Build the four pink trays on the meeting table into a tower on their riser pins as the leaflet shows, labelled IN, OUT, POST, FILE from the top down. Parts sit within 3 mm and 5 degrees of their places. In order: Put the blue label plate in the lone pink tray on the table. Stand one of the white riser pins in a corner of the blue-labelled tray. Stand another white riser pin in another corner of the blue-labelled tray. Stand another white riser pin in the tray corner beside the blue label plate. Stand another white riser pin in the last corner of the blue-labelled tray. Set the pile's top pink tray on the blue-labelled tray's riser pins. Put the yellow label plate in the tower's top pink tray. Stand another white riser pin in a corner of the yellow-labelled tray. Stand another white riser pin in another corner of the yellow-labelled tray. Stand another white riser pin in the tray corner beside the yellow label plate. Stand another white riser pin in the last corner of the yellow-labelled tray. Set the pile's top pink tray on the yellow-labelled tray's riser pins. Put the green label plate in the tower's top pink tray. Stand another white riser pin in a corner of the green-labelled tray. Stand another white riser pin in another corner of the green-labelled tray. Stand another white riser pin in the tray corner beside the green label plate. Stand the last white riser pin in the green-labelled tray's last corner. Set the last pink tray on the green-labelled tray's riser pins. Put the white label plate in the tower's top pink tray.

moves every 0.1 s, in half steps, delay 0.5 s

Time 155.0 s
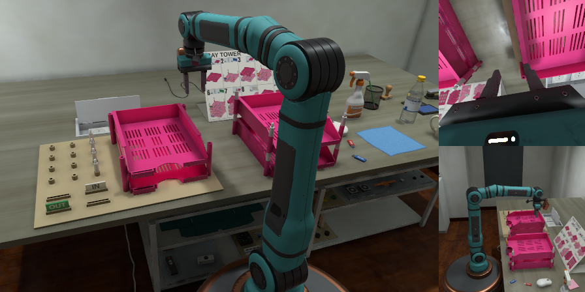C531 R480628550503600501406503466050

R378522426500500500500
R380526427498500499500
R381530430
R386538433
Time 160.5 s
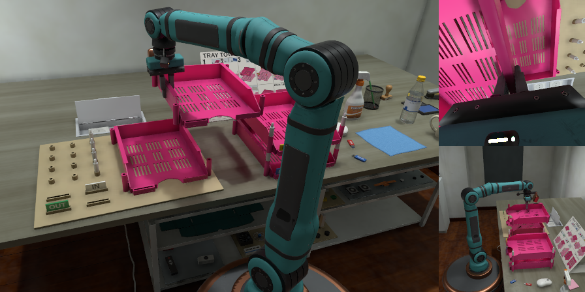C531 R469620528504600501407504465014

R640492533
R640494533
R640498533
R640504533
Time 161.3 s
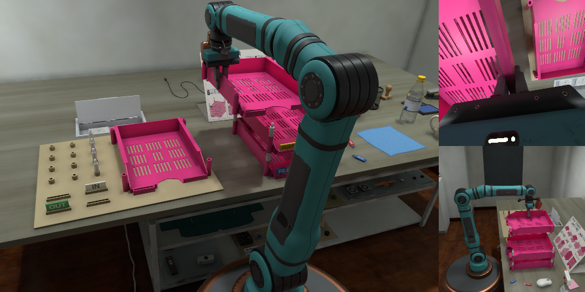C531 R513617540504600501406504465014

R530532505
R511518502
hold
R501500498
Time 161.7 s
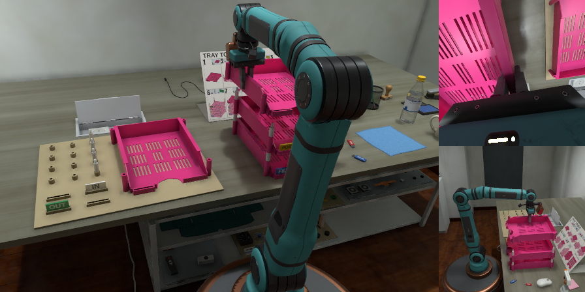C531 R534620545504600501406504466014

R501498498500500496500
hold
hold
hold
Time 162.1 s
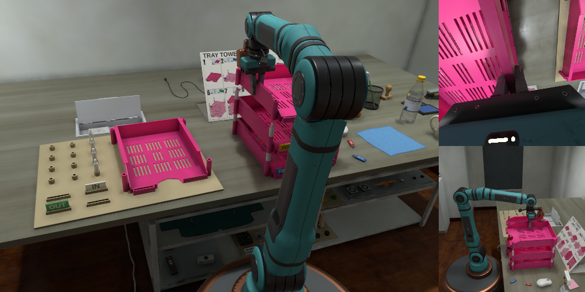C531 R539625546505600501406505466014

R501498498
R501500498
R501500498502500497500
hold
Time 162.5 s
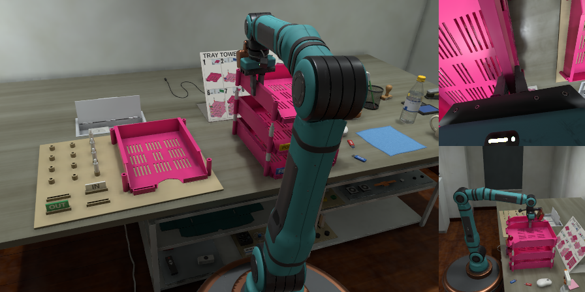C531 R539625546506600501406506466014

hold
hold
hold
hold
R499496497
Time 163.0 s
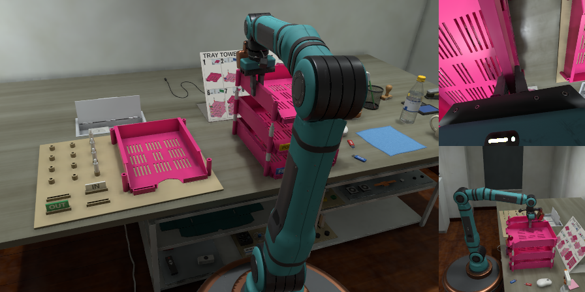C531 R539626546506600501406506466014

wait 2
R500500496
R500502496
R500506496
R499510497
R499512497
R501514498
R501514498
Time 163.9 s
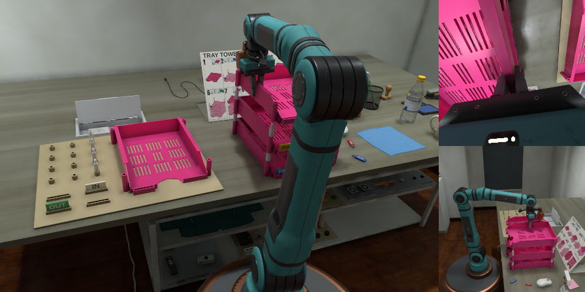C531 R539626546506600502406506466014

R501512498
R501510498
R501506498
R501502498
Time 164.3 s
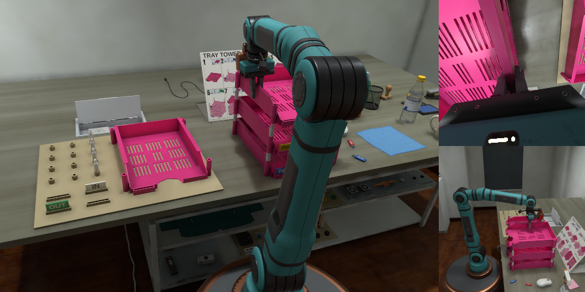C531 R539628546506600502406506466014

hold
hold
hold
hold
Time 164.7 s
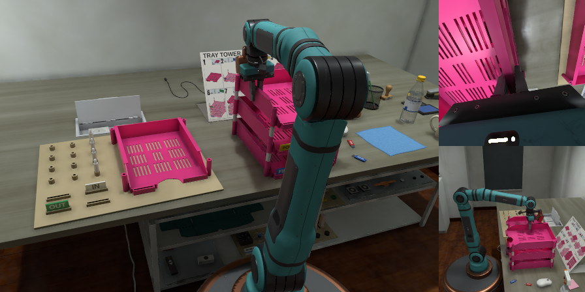C531 R539630546506600502406506466014

hold
hold
hold
hold
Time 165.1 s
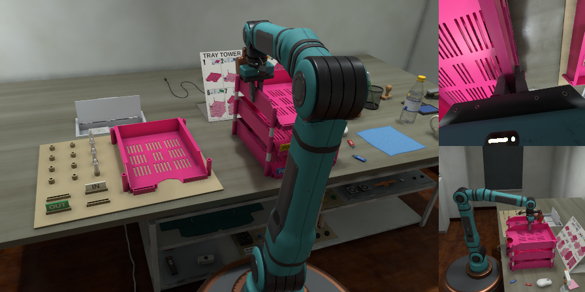C531 R539631546507600502406507466014

hold
hold
hold
hold
